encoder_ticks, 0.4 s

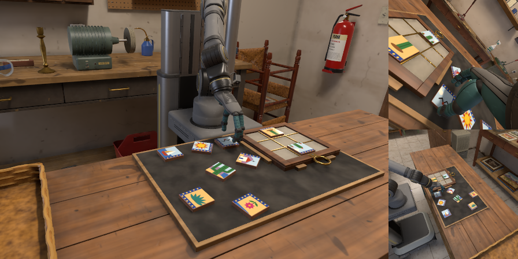R joints 23 -20 -9 140 27 28 -47, 361 -123 48, 0 0 -100, 99 -10 0, 60, tips 13 3 105, 17 75 105, 3 76 105. Torso joints 423. Base. Camera 927 -573 372, -79 46 -41, 49 87 5
2307,1824,1948,3639,2358,2370,1518,60,13,3,105,17,75,105,3,76,105,423,0,0,2048

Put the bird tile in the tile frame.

2281,1854,1919,3660,2396,2328,1469,60,12,3,105,17,76,105,3,76,105,423,0,0,2048
